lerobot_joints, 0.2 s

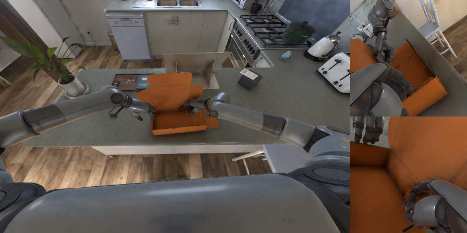R joints 29 61 -58 109 64 -30 10, 519 -126 44, -7 24 -97, 75 65 11, 0, tips 35 77 95, 30 111 120, 6 40 65, -13 38 59. L joints 43 70 -61 116 98 -46 -44, 471 135 96, 0 -3 -100, -7 100 -3, 41, tips 17 -18 124, 26 -75 125, 6 -76 125, -15 -75 121. Torso joints 810. Base. Head -4 57. Camera 114 -3 651, 54 -4 -84, -7 -100 0
{"right_j1.pos": 28.8, "right_j2.pos": 61.4, "right_j3.pos": -57.6, "right_j4.pos": 109.5, "right_j5.pos": 64.2, "right_j6.pos": -29.7, "right_j7.pos": 10.4, "right_grip.pos": 0, "right_thumb_x.pos": 35.0, "right_thumb_y.pos": 76.7, "right_thumb_z.pos": 94.6, "right_index_x.pos": 29.6, "right_index_y.pos": 110.6, "right_index_z.pos": 120.4, "right_middle_x.pos": 5.6, "right_middle_y.pos": 40.3, "right_middle_z.pos": 64.9, "right_ring_x.pos": -13.0, "right_ring_y.pos": 37.6, "right_ring_z.pos": 59.2, "left_j1.pos": 43.4, "left_j2.pos": 69.7, "left_j3.pos": -61.5, "left_j4.pos": 115.9, "left_j5.pos": 97.9, "left_j6.pos": -46.2, "left_j7.pos": -43.7, "left_grip.pos": 43, "left_thumb_x.pos": 16.7, "left_thumb_y.pos": -17.9, "left_thumb_z.pos": 123.8, "left_index_x.pos": 26.1, "left_index_y.pos": -74.9, "left_index_z.pos": 125.2, "left_middle_x.pos": 5.6, "left_middle_y.pos": -75.8, "left_middle_z.pos": 124.8, "left_ring_x.pos": -15.1, "left_ring_y.pos": -75.4, "left_ring_z.pos": 121.1, "t1.pos": 809.5, "forward.pos": 0.0, "left.pos": 0.0, "turn_left.pos": 0.0, "pan.pos": -3.8, "tilt.pos": 57.3}

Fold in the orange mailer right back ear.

{"right_j1.pos": 28.8, "right_j2.pos": 64.8, "right_j3.pos": -58.2, "right_j4.pos": 110.4, "right_j5.pos": 70.5, "right_j6.pos": -27.6, "right_j7.pos": 3.1, "right_grip.pos": 0, "right_thumb_x.pos": 35.3, "right_thumb_y.pos": 77.3, "right_thumb_z.pos": 93.9, "right_index_x.pos": 29.4, "right_index_y.pos": 111.3, "right_index_z.pos": 120.1, "right_middle_x.pos": 5.6, "right_middle_y.pos": 40.3, "right_middle_z.pos": 64.8, "right_ring_x.pos": -12.8, "right_ring_y.pos": 37.6, "right_ring_z.pos": 59.1, "left_j1.pos": 43.7, "left_j2.pos": 68.0, "left_j3.pos": -63.5, "left_j4.pos": 114.8, "left_j5.pos": 94.7, "left_j6.pos": -46.3, "left_j7.pos": -42.0, "left_grip.pos": 51, "left_thumb_x.pos": 17.0, "left_thumb_y.pos": -18.9, "left_thumb_z.pos": 123.5, "left_index_x.pos": 27.1, "left_index_y.pos": -84.9, "left_index_z.pos": 125.2, "left_middle_x.pos": 5.6, "left_middle_y.pos": -81.0, "left_middle_z.pos": 126.8, "left_ring_x.pos": -15.0, "left_ring_y.pos": -76.0, "left_ring_z.pos": 121.2, "t1.pos": 808.5, "forward.pos": 0.0, "left.pos": 0.0, "turn_left.pos": 0.0, "pan.pos": -3.7, "tilt.pos": 57.3}
